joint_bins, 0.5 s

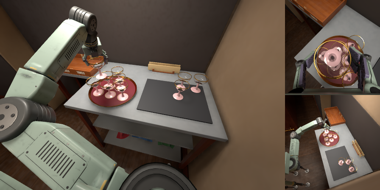R joints -88 104 68 83 99 91 -41, 684 469 229, 35 36 -86, 72 -70 0, 89. Torso joints 574. Camera 234 27 508, 68 24 -69, 33 -94 0

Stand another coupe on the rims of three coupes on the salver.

126 121 129 134 134 126 126 182 128
